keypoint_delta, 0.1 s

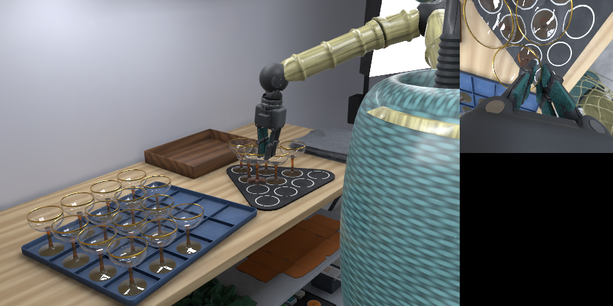R 99 487 1363, -9 99 6, 81 11 -57, 11. Camera 631, -1 34 94, 100 3 0

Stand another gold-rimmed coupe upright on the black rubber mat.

R499505500510502493491499506
